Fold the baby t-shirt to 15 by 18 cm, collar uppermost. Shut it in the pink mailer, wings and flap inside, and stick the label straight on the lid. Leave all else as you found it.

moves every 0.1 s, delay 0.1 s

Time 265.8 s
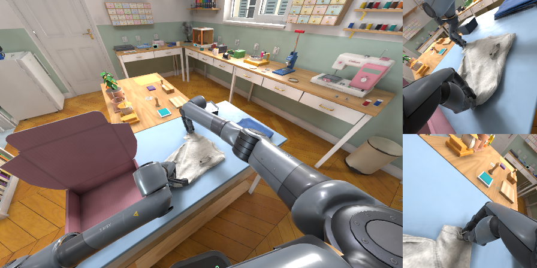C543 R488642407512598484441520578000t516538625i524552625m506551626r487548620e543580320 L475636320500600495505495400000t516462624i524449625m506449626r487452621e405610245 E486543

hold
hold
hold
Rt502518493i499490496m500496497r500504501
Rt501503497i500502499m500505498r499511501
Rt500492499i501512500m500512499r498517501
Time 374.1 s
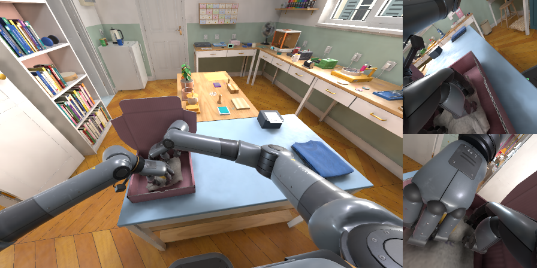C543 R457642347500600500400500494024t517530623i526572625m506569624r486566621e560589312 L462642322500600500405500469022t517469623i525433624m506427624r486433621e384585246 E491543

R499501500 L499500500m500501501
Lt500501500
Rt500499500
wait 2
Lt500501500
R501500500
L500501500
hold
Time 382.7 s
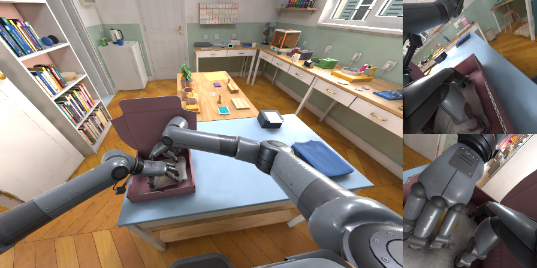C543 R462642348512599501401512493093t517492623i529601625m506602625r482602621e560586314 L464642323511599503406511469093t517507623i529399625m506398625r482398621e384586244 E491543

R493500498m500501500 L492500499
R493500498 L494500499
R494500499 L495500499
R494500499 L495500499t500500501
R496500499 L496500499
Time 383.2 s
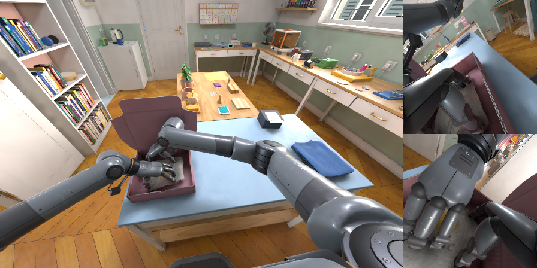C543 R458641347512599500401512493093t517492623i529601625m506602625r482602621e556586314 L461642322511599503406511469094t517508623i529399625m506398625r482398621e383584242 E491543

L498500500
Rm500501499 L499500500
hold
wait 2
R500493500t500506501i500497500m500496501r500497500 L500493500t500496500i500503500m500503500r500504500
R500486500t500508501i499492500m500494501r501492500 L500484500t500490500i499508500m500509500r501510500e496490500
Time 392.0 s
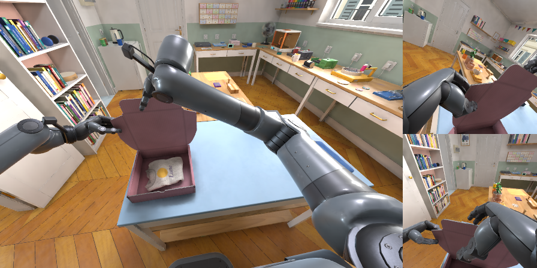C543 R458561357443582494491500600073t517502624i528591624m506591625r483591621e564570319 L419594356589542516518500402011t517468624i525440625m506440625r486440621e378570235 E491543

Lt500496500i499506500m500506500r500505500
Lt500496500i499506500m500506500r500505500
Lt500495500r500505500
Lt500499499m500501499r500505500
Lt501494498i500504498m500502499r500503500
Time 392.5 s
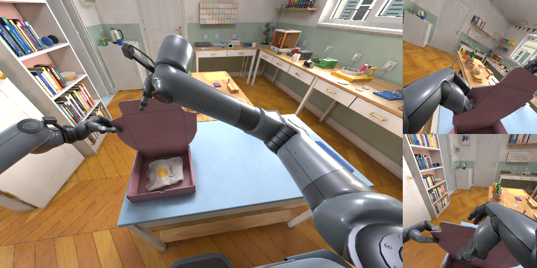C543 R458561357443582494491500600073t517502624i528591624m506591625r483591621e564570319 L419594356589542516518500402000t517464624i524447626m506447625r487447621e378570235 E491543

Lt501489496i500506497m500503498r500502499
Lt502485495i499507497r500503499
hold
Lm500503498
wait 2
R501502498
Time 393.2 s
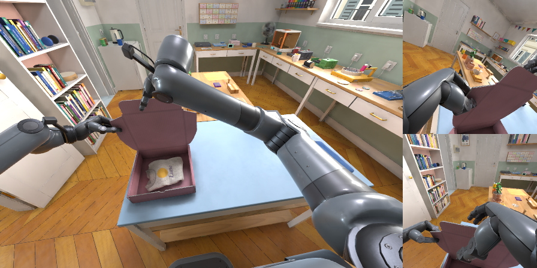C543 R458561357443582494491500600073t517502624i528591624m506591625r483591621e564570319 L419594356589543516518500402000t517463623i524448625m506447624r487448622e378570235 E491543

R501503495
R502503493
R502501492
R502500491
R502500490
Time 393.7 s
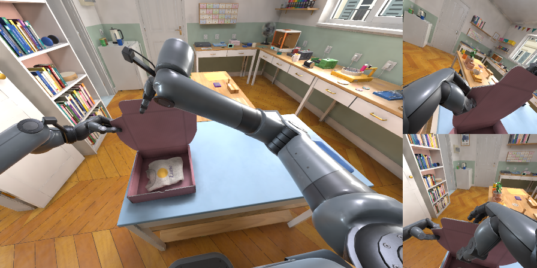C543 R458562354443582494491500600073t517502624i528591624m506591625r483591621e565571319 L419594356589543516518500402000t517463623i524448625m506447624r487448622e378570235 E491543

R502501489
R502502488 Lm500503499r500504498
R502504488
R502506488
R502508489
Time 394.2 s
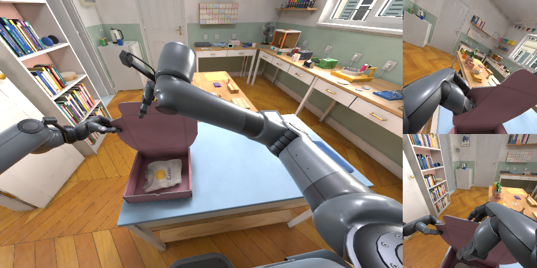C543 R459563348443582495491500600073t517502624i528591624m506592625r483592621e566573318 L420594356589543516518500402000t517464623i524449625m506447624r487447622e378570235 E491543

R502510491
R501511493r500498500 Li500504498m500502499
R501511494
R500512495m500498500 Li500503499
R500511496 Lr501507497
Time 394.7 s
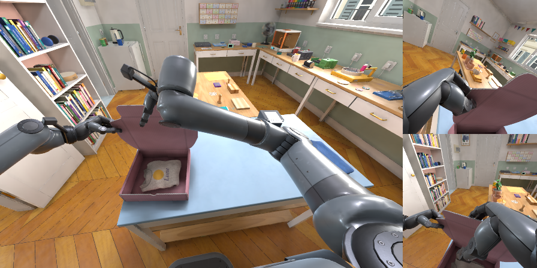C543 R460568344443582495491500600074t517502624i528592624m506592625r483592621e568576317 L420594356589543516517500402000t516464624i524450624m506447625r487445622e378570235 E491543

R500510498i500499501 Li500502499
R500510500r500498500 Lt504485495r501508496
R500509500
R499507500i500498500m500498500
R499504500
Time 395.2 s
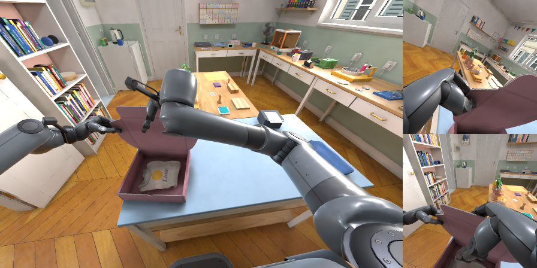C543 R460573343443582495491500600074t517502624i528592625m506592624r483591621e569579315 L419594356589542516517500402000t516464624i524450624m506447625r487444622e378570234 E491543

Ri500498500m500498500
L499499500
Ri500498500 Li500502500
Rt500501500i500499500
R498500502t500505500i500501500m500499500 Lt505485495
R496496505m500499500e498494502
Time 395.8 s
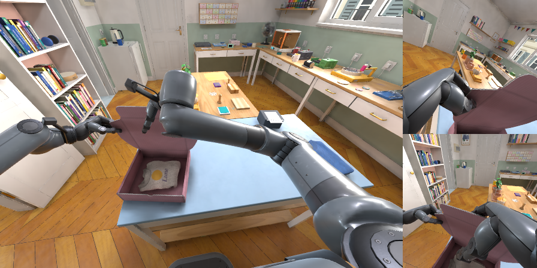C543 R460574343444582495491499600073t517502624i528592625m506592624r483591621e569579316 L419594356589542516517500402000t516464624i524450624m506447625r487444622e378571235 E491543

R496493507t500505500m500500501 L500500500
R496490508t500504500m500500501
R498489508i500498500m500498500r500499500
R500488508t500509500i500494500m500496499r500498500 L501500500i500504498
R501491507501500501500t501516499i499490500m500494499r500497500
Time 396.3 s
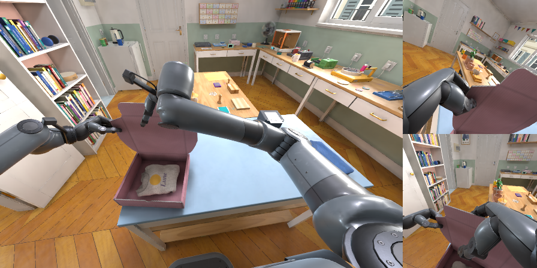C543 R459570347443582494490500600067t517509624i528593625m506591625r484590621e568576317 L419594356589542516518500402000t517463623i524449625m506447625r487447621e378571234 E491543

R503495506502501502500t501519498i499487500m500493499r500497500
R506498505505501506500t501516498i499488500m500492500r500497500
R509500503509500510500t499488501i500499500m500498501r500496500
R512501502512499512500
R515501503512500513500i500505499m500502500
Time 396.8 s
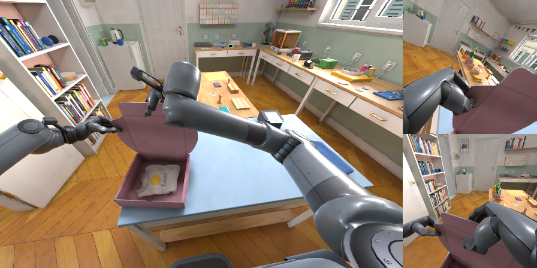C543 R461568350436577501491492599038t518526623i527580625m506582624r484586621e572579315 L420594356589542516518500402000t517463623i524448625m506447625r487447621e378571235 E491543

R516502503512500513500i500502500
R517502502511500512500
R519503502511500511500
R520503502510500511500e523522475
R520503501509500510500e521520475
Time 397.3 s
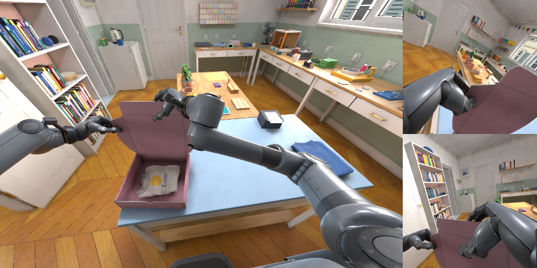C543 R469568352421559516495468595057t517510624i527584625m506584624r484584621e585593304 L419594356589542516518500402000t518463623i524448625m506447625r487447621e378571235 E491543

R519503500508500509500
R517503500507500508500 L500500499t502487496i500506498
R514503499506499507500
R509502499504499504500
hold
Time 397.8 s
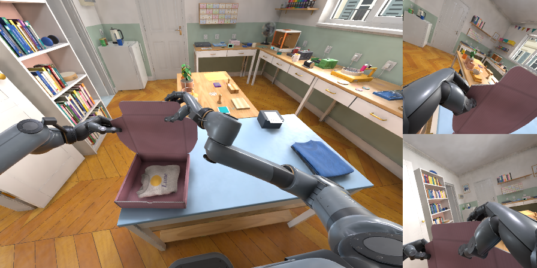C543 R478569352413543523501454589057t517510624i527584625m506584624r484584621e594603291 L419594356589542516518500402000t517462623i524448625m506447625r487447621e378570234 E491543

Ri500499500
hold
Rt500501500m500498500r500498500
Rt500507500i499493500m500493500r501493500
R501500501501500501500t500511500i499489500m500488500r501488500
R501501502t500510500i500501500m500488500r501488500
R501502503502499501500t500510499m500488500r501488500 L500500501
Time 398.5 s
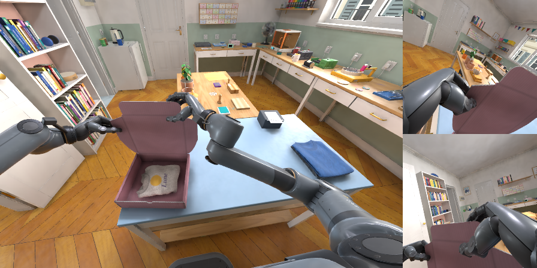C543 R479569352412542523501453588050t517514624i527581625m506580624r485579621e594604289 L419594356589542516518500402000t517463623i524448625m506447625r487447621e378570234 E491543

R500501503502499501500t500509499m500495500r500495500
R500501503502499501500t500503500m500495500r500496500
R500501503502499502500t500502500r500498500
R500501503502499502500t500502500
R500501503t501503499i500497499r500503500
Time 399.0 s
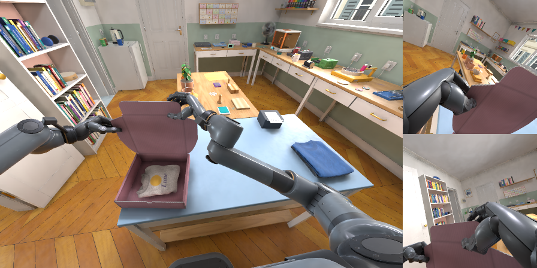C543 R479570354411538523501450586033t516526624i527584625m506566625r486566621e593606288 L419594356589542516518500402000t517463623i524448625m506447625r487447621e378570235 E491543

R501501502501499501500t500499500i500499500r500499500
R501501502502499501500t500501500i499495500r500499500
R500500502i499490500
Ri499488500
Ri499488500
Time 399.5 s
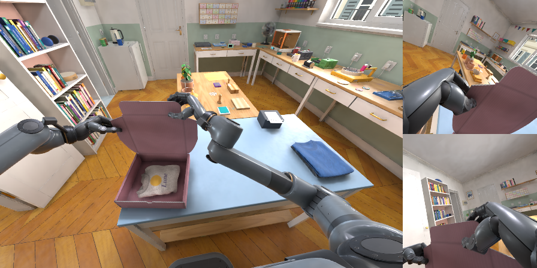C543 R479570355410536523500447585028t517528623i526578625m506565625r486565621e593607287 L419594356589542516518500402000t517463623i524448625m506447625r487447621e378570235 E491543

Rt500504500i500499500m500499500
Rt501512497i500497499m500495499r500498500
Rt502518495i500494498m500493498
R501500500503499500500t501514495m500497498r500501500
R501501500507499500500t499490503i500496501m500504501r500501500
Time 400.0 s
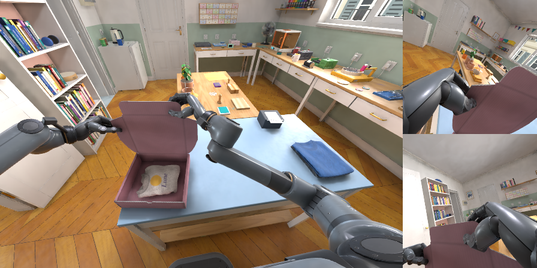C543 R479570355410536523501447585010t518538621i525568624m506561624r486564621e593607287 L419594356589542516518500402000t517463623i524448625m506447625r487447621e378570235 E491543

R502501500509500500500t498484504i500497501
R502502500511500500500t498483504
R501501500513500501500t500494501
R500501499514500501500t500499500i500498500
R500501498514500500500t500502500
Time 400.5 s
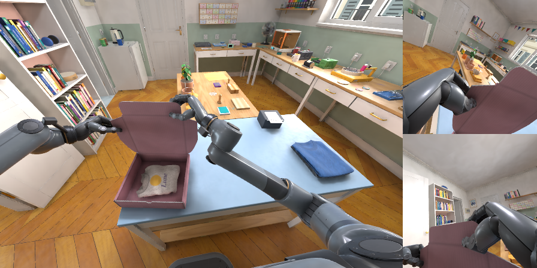C543 R480570356410532529500433574022t516527624i525565625m506564625r486565621e590613282 L419594356589542516518500402000t517463623i524448625m506447625r487447621e378571235 E491543

R500501496515500500500
R500501495517500500500t500501500
R500501495517500500500i500498499
R499501496517500501500 L499500499
R500502496518500501500 Lt501487495i500504498
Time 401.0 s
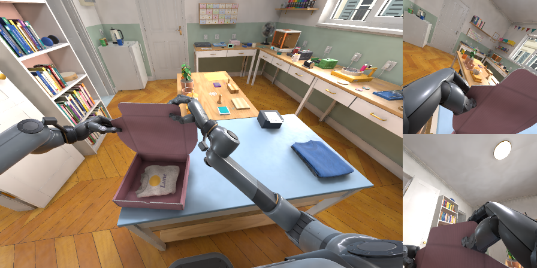C543 R480571354410522536500414552021t517527624i525565625m506565625r486565621e580622272 L419594356589542516517500402000t517463623i524448625m506447625r487447621e378571235 E491543

R500502496517500500500t499502499 L500500500
R500502497517500500500i500497499e475508486
R501503497516500500500t497503499
R501503498515500500500i500496499 L500500501
R501503498514500501500t496501500
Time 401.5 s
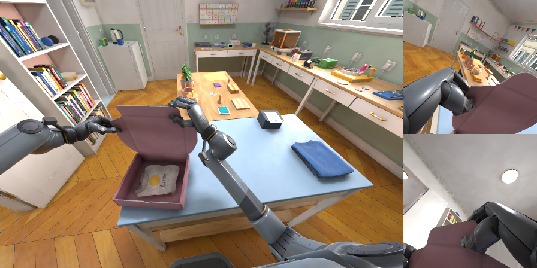C543 R480571352409510541499403523022t520527623i525567625m506565625r486565621e567627264 L419594356589542516518500402000t516463623i524448624m506447625r487446621e378571235 E491543

R501503499513500501500t497504500m500499500r500494500
R501503499511500500500t498507498i499493498m500498499e495500501
R501502499510501500500t499509498i499492498m500497499e500500503
R501501500507500501500t498506498i499493498m500498499
R501501500503500501500t498505499 L500500500
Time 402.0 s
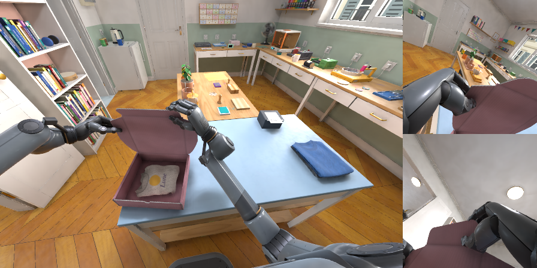C543 R480572351410501543499400501020t519529623i525568625m506563624r486559621e563628263 L420594356589542516518500402000t517463623i524448624m506447625r487447621e378571235 E491543

Rt498504499
hold
R501500501m500501500
R501500501502500500500
R501501500504500500500e502499502 Lt503487496
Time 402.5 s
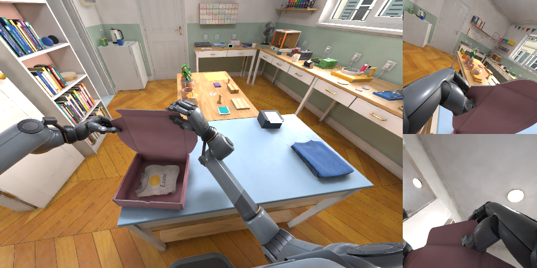C543 R480572351410500543500400499019t519529623i525567625m506562623r486559621e563628263 L420594356589542516518500402000t517463623i524448624m506447625r487447621e378570235 E491543

R500501499505501501500t498505498e502499502
R500501498506501501500t498506498m500499500
R500502497507501500500t498507498i499492498
R500502497507501500500t499510498i499491498e501499501
R500503497508501500500i499490498m500499500
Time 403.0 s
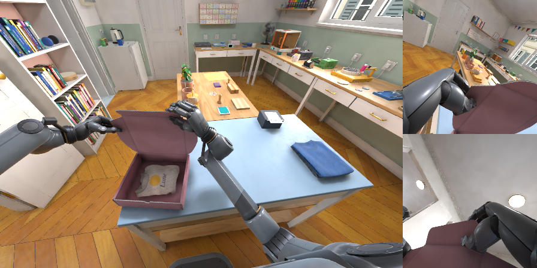C543 R479573350410497544499400491019t519529623i525567625m506562623r486559621e564628264 L419594356589542516518500402000t517463623i524448624m506447625r487447621e378570235 E491543

R500504496508501500500i499491498e503499502
R500506495509500500500t499506498i499492499e504500502
R500508495509500500500t499502499i499494499m500501500e504500502
R500510496509500500500t499499500i500495499e504499502 Li500504499m500502500
R500512496508500500500t499496501i500496499m500502501e504499502
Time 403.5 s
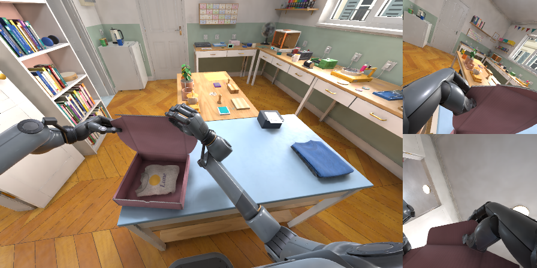C543 R479574348411490544499403477014t519534622i525567625m506561623r486559621e565627265 L419594356589542516518500402000t517463623i524448624m506447625r487446621e378571235 E491543

R500513497508500500500t498495502i500498500m500503501r499506500e505499503 Lm500502499
R500514498508500500500i500496499e505498504
R500514499508500499500e505497505
R500513501507500499500t500499500i499492499e505497507
R500512502506500499500i499490498
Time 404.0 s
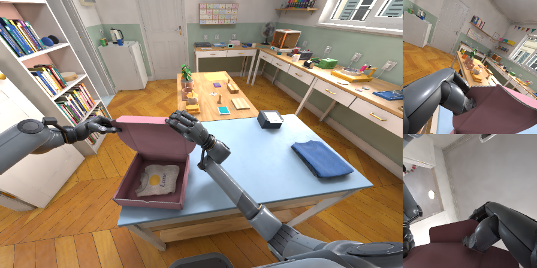C543 R479580346411484542499407462023t517529624i526571626m506565624r486564621e568627266 L419594356589542516517500402000t517463623i524448625m506447625r487446621e378571235 E491543

R500512502506500499500i499489498
R499511503505500499500i499489498
R499509504504499500500i499489498 L500500500
Ri499490497
R499504502501500499500
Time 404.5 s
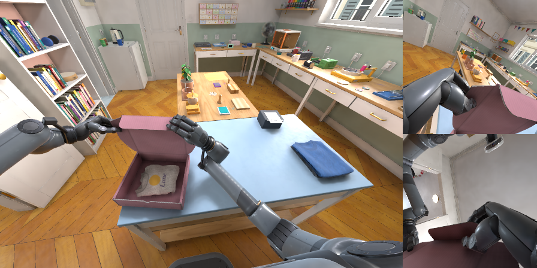C543 R479584346411479540499412453021t517529624i525566625m506566625r486565621e568626269 L419594356589542516518500402000t517463623i524448625m506447625r487446621e378571235 E491543

Rm500499500
R500502500
Rt500498500i500496498m500501500r500502500
R500500500496500500500t500493500i500502499m500507500r499507500
R501498500492500500500t500487500i501510500m500513500r499512500
